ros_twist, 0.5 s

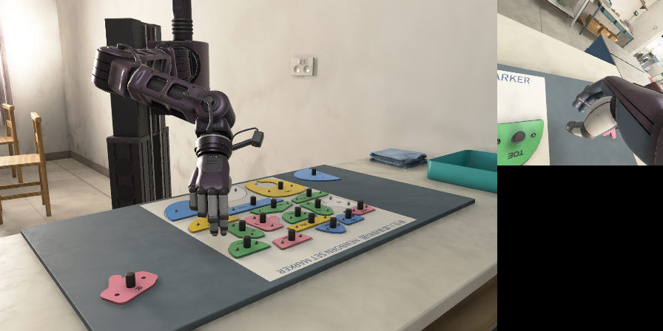R 319 -665 79, 0 0 -100, 15 -99 0, 22, tips 13 22 105, 20 56 105, 6 57 106, -8 34 56, -18 32 50. Base. Camera 474 -1296 333, -16 96 -23, 99 17 0

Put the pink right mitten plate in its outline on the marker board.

twist: {linear: {x: -0.169, y: -0.161, z: -0.010}, angular: {x: 0.01, y: -0.01, z: -0.22}}
gripper: {position: 0.022}
thumb: {thumb_x: 0.000, thumb_y: 0.000, thumb_z: 0.000}
index: {index_x: 0.000, index_y: 0.000, index_z: 0.000}
middle: {middle_x: 0.000, middle_y: 0.000, middle_z: 0.000}
ring: {ring_x: 0.000, ring_y: 0.000, ring_z: 0.000}
little: {little_x: 0.000, little_y: 0.000, little_z: 0.000}
cmd_vel: {linear: {x: 0.000, y: 0.000}, angular: {z: 0.000}}
